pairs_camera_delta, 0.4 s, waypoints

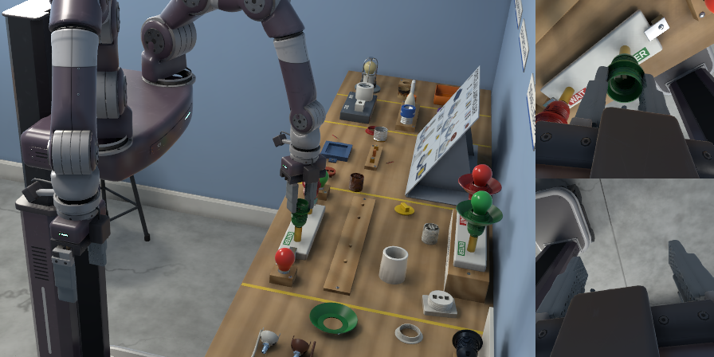R -300 157 1208, -5 88 47, -25 45 -86, 94. L 77 60 1743, -5 88 47, -88 19 -44, 37. Base. Camera 1792, 5 -88 -47

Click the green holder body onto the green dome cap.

R: position x=+1 y=+0 z=+0 rotation rx=+0.0 ry=+0.0 rz=+0.1 | L: position x=-2 y=+11 z=+7 rotation rx=+0.1 ry=-0.2 rz=+0.4 grip=-10 | base forward=+0 left=+0 turn_left=+0.0
